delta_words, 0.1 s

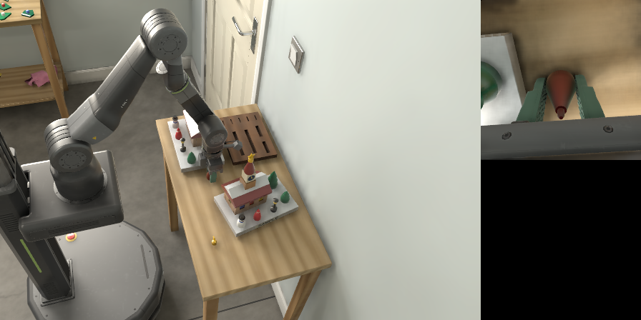R -10 1260 966, 0 100 0, 30 0 -95, 33. Base. Camera 1273, 6 77 64, 100 -7 0

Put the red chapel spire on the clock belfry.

R up 15 away 1 close 8 B500500500
